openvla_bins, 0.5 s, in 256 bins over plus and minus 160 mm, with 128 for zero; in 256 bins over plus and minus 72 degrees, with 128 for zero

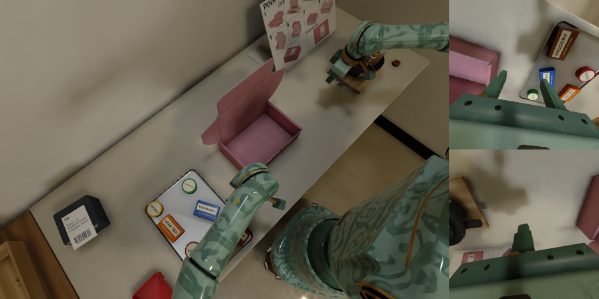R 388 -259 849, -8 27 96, -67 70 -25, 0. L 47 132 695, -11 28 95, -65 71 -28, 69. Base. Camera 827, -3 -39 -92

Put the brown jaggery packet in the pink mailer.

128 128 128 128 128 128 0 128 128 128 128 128 128 161 116 99 137
